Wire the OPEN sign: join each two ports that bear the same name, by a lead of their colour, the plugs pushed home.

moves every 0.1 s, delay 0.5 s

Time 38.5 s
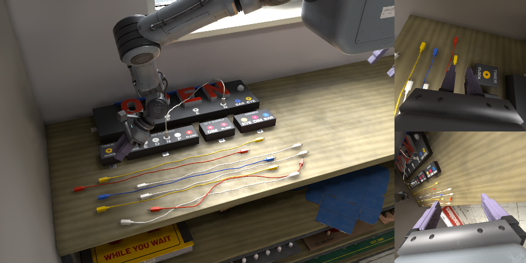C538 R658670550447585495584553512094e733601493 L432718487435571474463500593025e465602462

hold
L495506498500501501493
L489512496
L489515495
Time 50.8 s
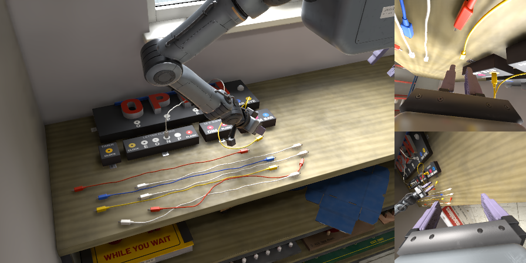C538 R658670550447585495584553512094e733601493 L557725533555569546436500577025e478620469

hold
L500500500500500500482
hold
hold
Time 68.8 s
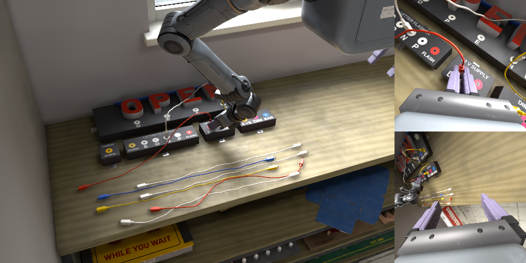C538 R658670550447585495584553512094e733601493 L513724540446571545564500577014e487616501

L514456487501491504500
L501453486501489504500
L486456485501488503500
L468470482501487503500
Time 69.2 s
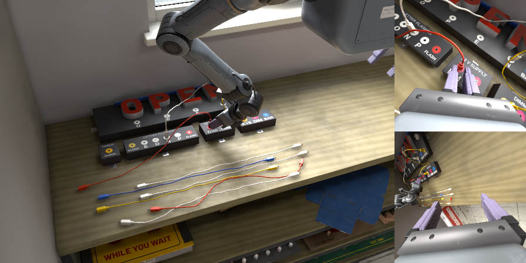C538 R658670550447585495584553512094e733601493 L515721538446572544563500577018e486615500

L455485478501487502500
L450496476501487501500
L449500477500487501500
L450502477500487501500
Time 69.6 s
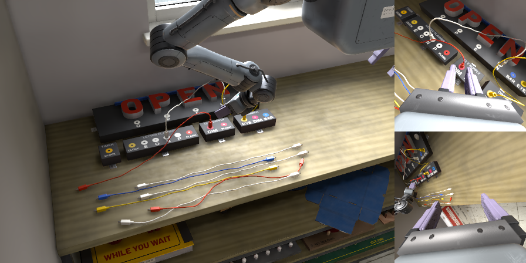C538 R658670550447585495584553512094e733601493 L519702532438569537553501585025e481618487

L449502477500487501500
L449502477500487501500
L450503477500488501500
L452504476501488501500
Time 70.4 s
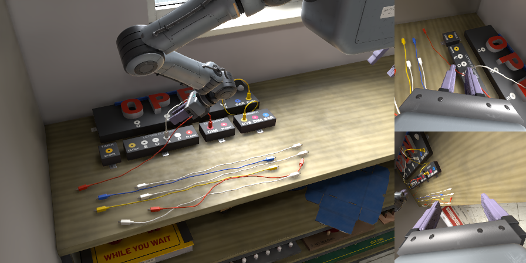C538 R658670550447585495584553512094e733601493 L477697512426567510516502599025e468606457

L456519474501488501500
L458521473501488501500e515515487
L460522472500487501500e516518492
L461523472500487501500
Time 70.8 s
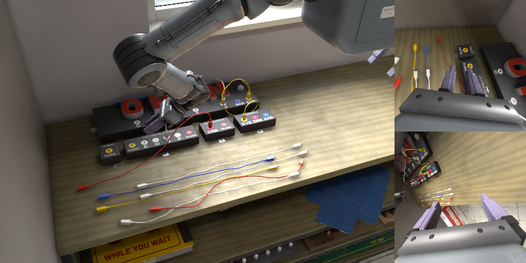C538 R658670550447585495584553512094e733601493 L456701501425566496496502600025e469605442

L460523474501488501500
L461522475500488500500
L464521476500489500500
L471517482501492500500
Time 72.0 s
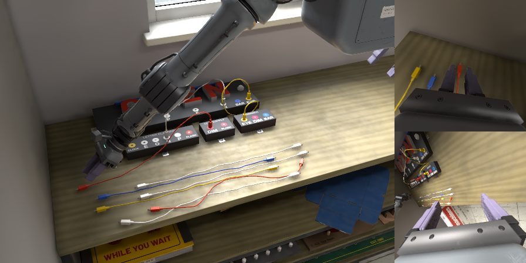C538 R658670550447585495584553512094e733601493 L411724472432565465454501589025e482622441

L488516495
L491517496
L496515498
L498511500
L499506500
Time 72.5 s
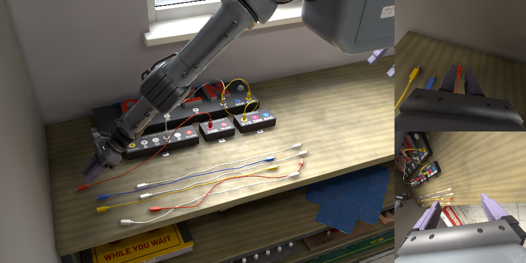C538 R658670549447585495584553512094e733601493 L410726472432564465454500589025e482622442

hold
hold
L500500499500500500482
hold
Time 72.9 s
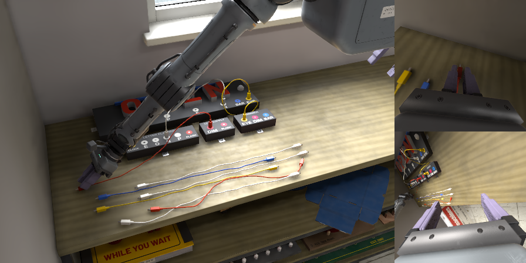C538 R658670550447585495584553512094e733601493 L406733470432564465454500589018e485626449

hold
hold
hold
hold
hold
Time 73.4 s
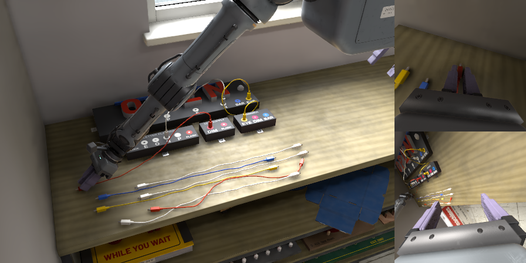C538 R658670550447585495584553512094e733601493 L406734470432564465454500589018e485627451

hold
L504487502502499500500
L509474505504498499500
L513463506507496498500
L516457509511493498500
L520453512513492497500e506486457
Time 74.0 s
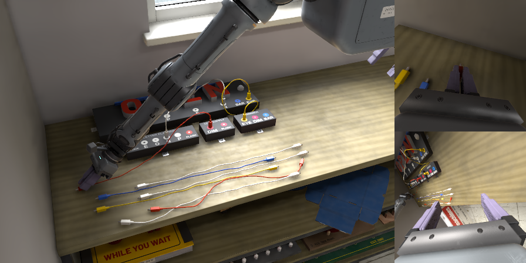C538 R658670550447585495584553512094e733601493 L406734470432564465454500589011e485627451

L525454515514492497500e516495461
L532461518514492497500
L539469522514491498500
L544481525514491498500
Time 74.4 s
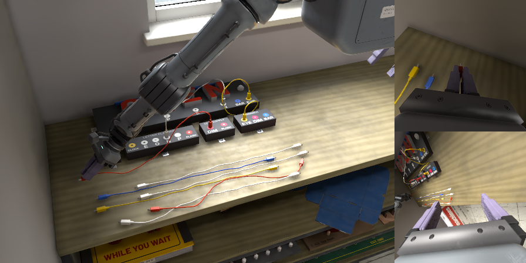C538 R658670549447585495584553512094e733601493 L410724472434567467451495587011e482621439

L548490526514491497500
L549495527514491497500
L550498528515491497500
L549499528515492497500
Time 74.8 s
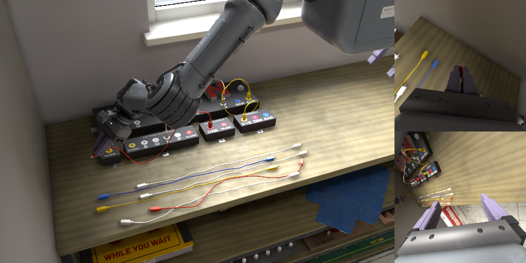C538 R658670549447585495584553512094e733601493 L423703480441577475440479577010e488618423

L549499528514492497500
L549499529514492497500
L549499529515492497500
L549498528515491496500
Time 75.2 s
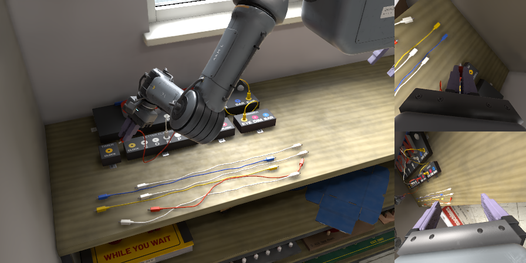C538 R658670550447585495584553512094e733601493 L441699490446583484430467564010e501626419

L549498528514492495500
L549499529513492494500
L549499529513492493500
L549499528513492492500
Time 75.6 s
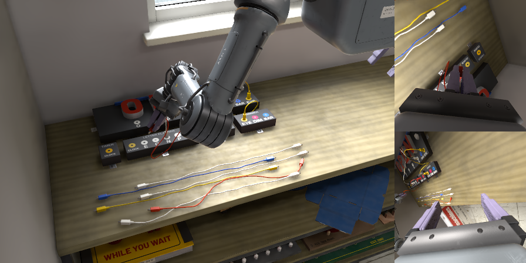C538 R658670550447585495584553512094e733601493 L466698504452587498421457544010e506629418

L550498529514493492500
L550498529514493492500
L549498529513492492500
L550499529513492492500
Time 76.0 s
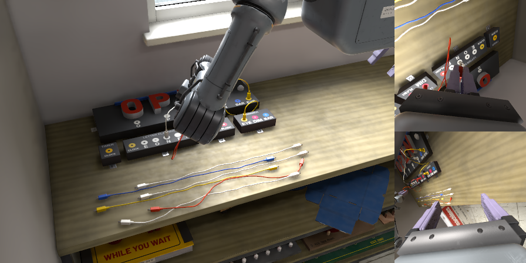C538 R658670550447585495584553512094e733601493 L488697516458590510413456524010e502629422

L551499529513493492500
L550499527513493492500
L551500527512493492500
L550504526512493493500
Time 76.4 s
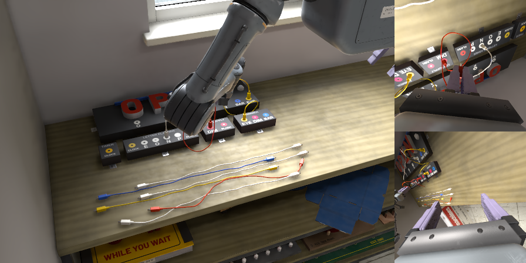C538 R658670550447585495584553512094e733601493 L509697529466591525407464504010e496630431

L548511526512493493500
L541523523513493493500
L535534517512493493500
L524539511511493493500
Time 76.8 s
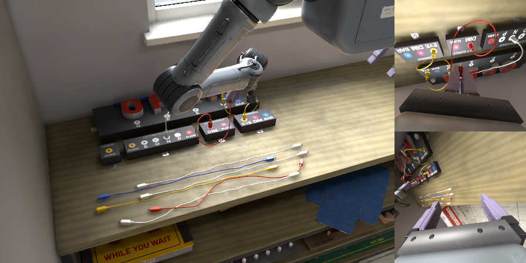C538 R658670550447585495584553512094e733601493 L531696542473588539404476486010e489630452

L514539506509495494500
L507532502506497497500
L504523501
L502512500
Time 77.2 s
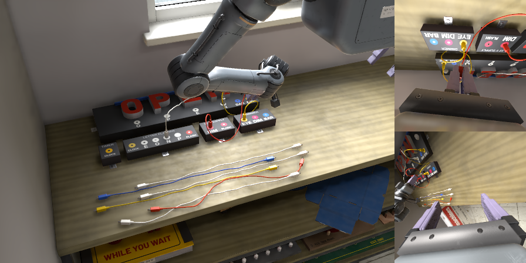C538 R658670550447585495584553512094e733601493 L550703553476582553404490472011e495634475

hold
hold
hold
L500503501
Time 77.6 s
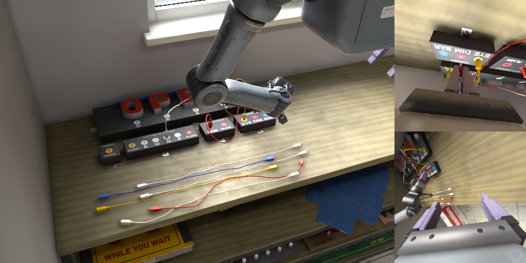C538 R658670549447585495584553512094e733601493 L556718556477576561406500465011e507641475

L499506501
L500506500
L499505499
L499506497499501500500
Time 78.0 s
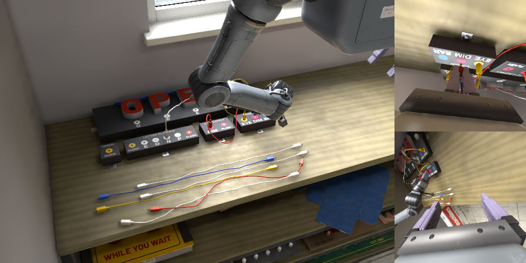C538 R658670550447585495584553512094e733601493 L556720556477577560406500465011e508641474

L498508495497501500500
L498511493
L497514491496500501500
L497516490495500501500
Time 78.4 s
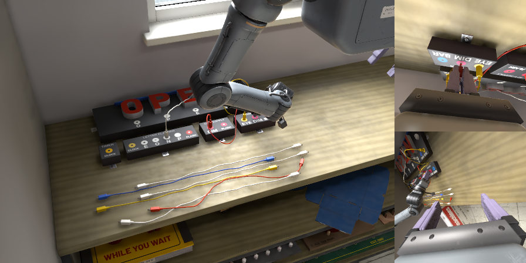C538 R658670550447585495584553512094e733601493 L556722556477577560406500465011e509642474

L497516488494500501500
L496515488
L497515489
L498510492496499500500e499500501
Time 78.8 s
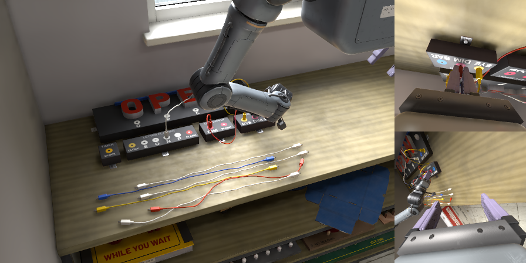C538 R658670550447585495584553512094e733600493 L556724556478577561406500466011e509642473

L499505496498499500500
L499504497499499500500
hold
hold
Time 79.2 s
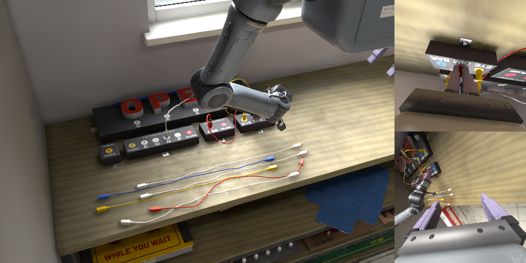C538 R658670550447585495584553512094e733600493 L556724556478577560406500466011e510642473

L500502498
L500501500500500500510
L500500500500500500506
hold
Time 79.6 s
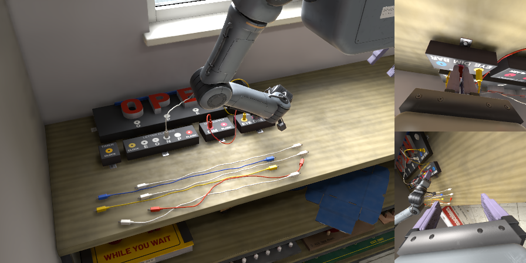C538 R658670550447585495584553512094e733601493 L556724556478577560406500465010e510642474

hold
hold
hold
L501498498500500500508
L503489491
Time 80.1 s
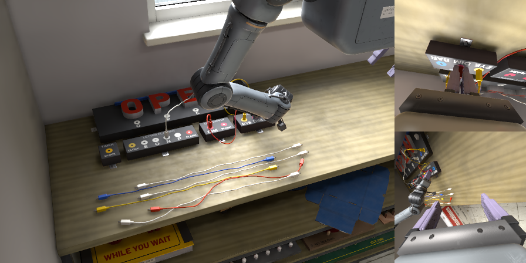C538 R658670550447585495584553512094e733601493 L556724556478577560406500465010e510642474

L505479485500501500500
L506474484501507499500
L505473487503513499500
L502474490503516500500e469484495
L503474493503518500500
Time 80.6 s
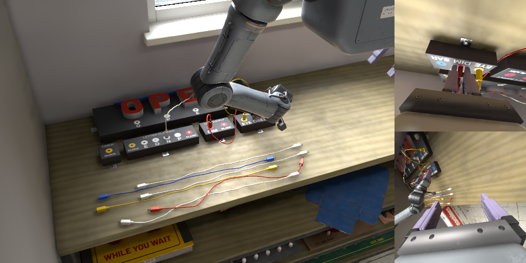C538 R658670550447585495584553512094e733601493 L556724556478577560406500465016e510642474

L503474496503518499500
L504475495502518499500
L509478492502518500500
L515483489501518500500
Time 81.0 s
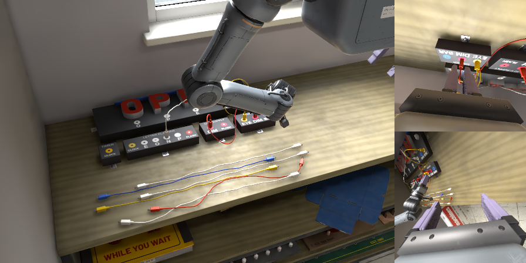C538 R658670550447585495584553512094e733601493 L559713550485576564403502475016e502639471

L519490487501518499500
L521496486501519499500e489489503
L522501485501519500500
L521506486501518500500
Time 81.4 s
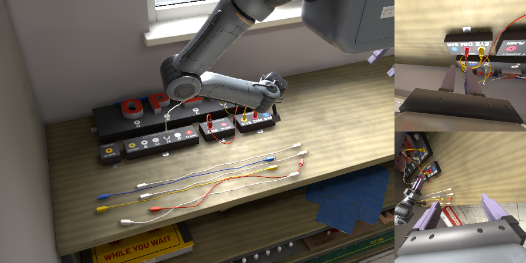C538 R658670549447585495584553512094e733601493 L560702547503573568400502502024e488630469

L520510485500518500500
L518513486500518500500
L517516487501518499500
L516518487501518499500
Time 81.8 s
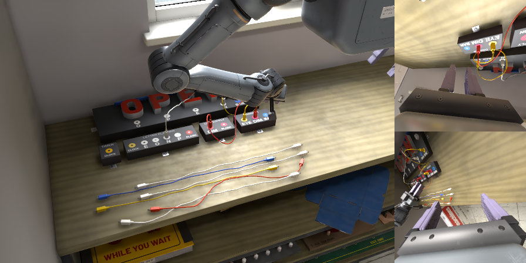C538 R658670549447585495584553512094e733601493 L568697541522572566405503530024e482624468

L514520488501519500500e502499514
L513521489501519500500e503499517
L512521490500518500500
L511522489500518500500
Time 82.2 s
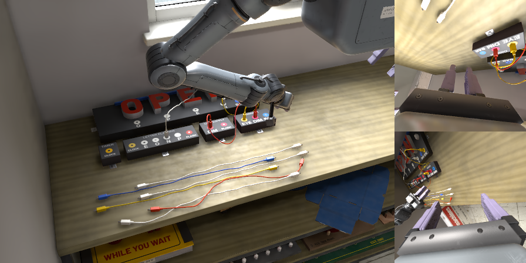C538 R658670550447585495584553512094e733601493 L577701535539572558416502555024e481623470

L510522489501518500500
L510522490501517499500
L509521491500514499500
L508518492500509500500
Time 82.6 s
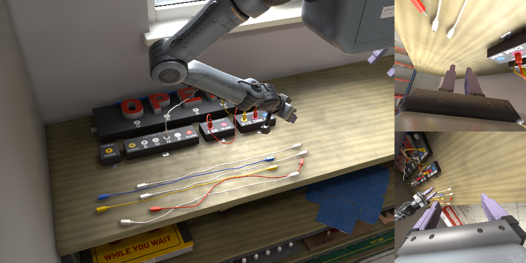C538 R658670550447585495584553512094e733601493 L583709530555570546435501576024e482623476

L505510495500504501500
hold
L499500500500500500500
hold
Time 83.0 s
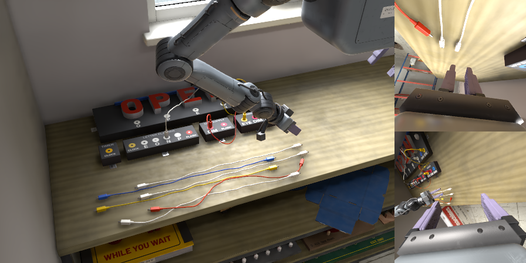C538 R658670550447585495584553512094e733601493 L588719525565569530458500591024e486625482

hold
L502512501500500500493
L504523502
L504522501e515510505
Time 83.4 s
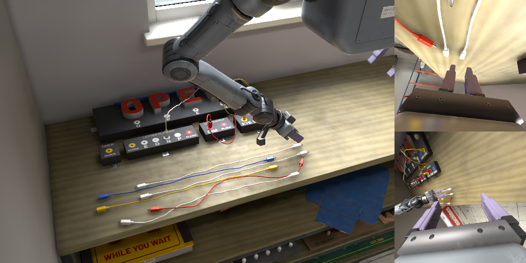C538 R658670549447585495584553512094e733601493 L590724523567570525466500594024e489627484

L501517500
L499510500
L500503499
hold
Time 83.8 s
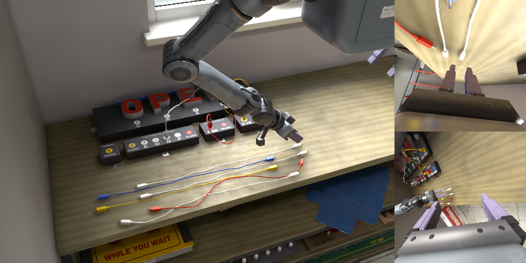C538 R658670550447585495584553512094e733601493 L590726523567570525466500594024e490628485

L500500500500500500482
hold
L500500500
hold
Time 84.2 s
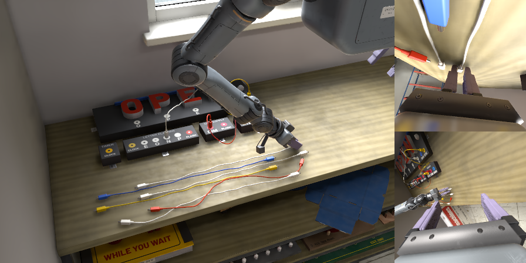C538 R658670550447585495584553512094e733601493 L591734523568569525466500594017e495631486

hold
hold
L497487500500501502500
L494473500499502504500
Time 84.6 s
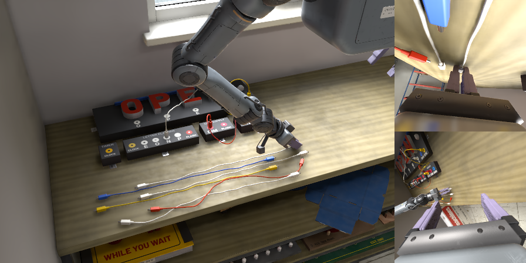C538 R658670550447585495584553512094e733601493 L591734523568569525466500594010e495631486

L490462502499504508500
L488456501499507513500e477472516
L484454501499508516500e479469521
L478456502498508516500e482468521
L469462502498509516500e484468520
L461470503498509517500e486468518
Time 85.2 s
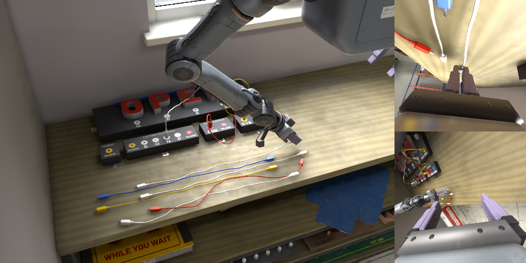C538 R658670550447585495584553512094e733601493 L589726523565573523468499595010e491628486

L454481503498508517500e489471515
L450489503498508517500
L448495503498509517500
L448497503498509517500
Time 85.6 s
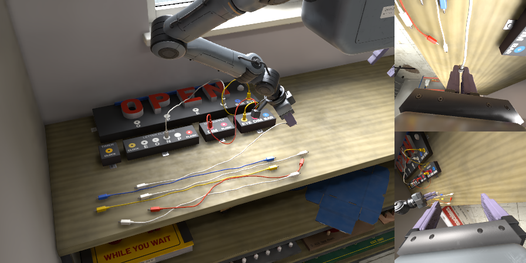C538 R658670550447585495584553512094e733601493 L581706524549586515479495598010e482615493

L448498504498508518500
L448499504498508518500e498483510
L448498503498508517500e498483509
L447498503498508517500e498485507
